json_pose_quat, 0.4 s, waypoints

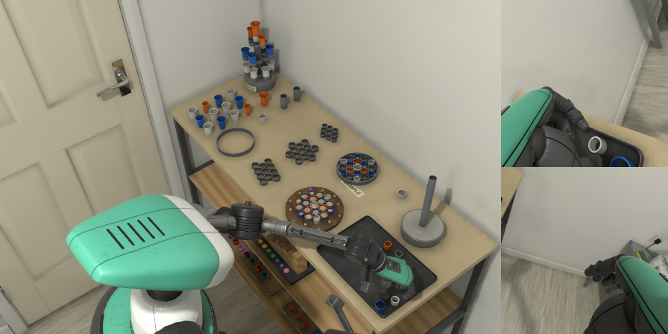R 454 -229 262, 0 0 -100, 100 0 0, 96, tips 15 -12 123, 21 106 124, 4 106 125, -13 107 122, -28 104 102. L 619 47 42, 3 -1 -100, -94 34 -3, 21, tips 15 -22 125, 15 -72 126, 6 -43 74, -10 -40 66, -21 -39 59. Base. Camera 154 -680 1395, 11 69 -71, 97 -23 -8
{"right": {"position": [0.454, -0.229, 0.262], "rotation": [0.000, -0.707, -0.707, 0.000], "gripper": 0.096, "thumb": [0.015, -0.012, 0.123], "index": [0.021, 0.106, 0.124], "middle": [0.004, 0.106, 0.125], "ring": [-0.013, 0.107, 0.122], "little": [-0.028, 0.104, 0.102]}, "left": {"position": [0.619, 0.047, 0.042], "rotation": [0.008, -0.576, 0.818, -0.013], "gripper": 0.021, "thumb": [0.015, -0.022, 0.125], "index": [0.015, -0.072, 0.126], "middle": [0.006, -0.043, 0.074], "ring": [-0.010, -0.040, 0.066], "little": [-0.021, -0.039, 0.059]}, "base": [0.000, 0.000, 0.000]}

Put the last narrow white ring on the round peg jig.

{"left": {"position": [0.619, 0.048, 0.025], "rotation": [0.008, -0.576, 0.817, -0.014], "gripper": 0.009, "thumb": [0.015, -0.030, 0.125], "index": [0.015, -0.062, 0.126]}}
